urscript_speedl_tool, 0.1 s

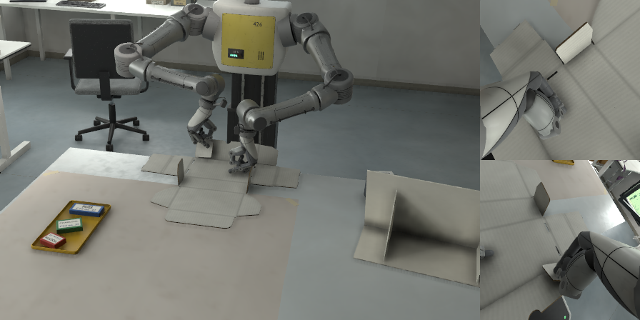R -96 915 2001, 33 93 14, -87 36 -35, 0, tips 23 48 87, 19 48 133, 7 47 80, -11 44 71. L 2 961 1888, -64 75 13, -74 -66 15, 0, tips 22 -48 87, 19 -49 133, 7 -47 80, -11 -43 71. Base. Camera 975, 1 44 90, 100 -3 0

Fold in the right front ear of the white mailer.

speedl(in_tool([-0.027, -0.025, 0.035, -0.02, -0.05, -0.12]), a=5) # right
rq_move(255) # right
set_thumb([0.000, 0.000, 0.000]) # right
set_index([0.000, 0.000, 0.000]) # right
set_middle([0.000, 0.000, 0.000]) # right
set_ring([0.000, 0.000, 0.000]) # right
speedl(in_tool([0.000, 0.000, 0.000, 0.00, 0.00, 0.00]), a=5) # left
rq_move(255) # left
set_thumb([0.000, 0.000, 0.000]) # left
set_index([-0.005, -0.011, 0.000]) # left
set_middle([0.000, 0.000, 0.000]) # left
set_ring([0.000, 0.000, 0.000]) # left
set_base([0.000, 0.000, 0.00])
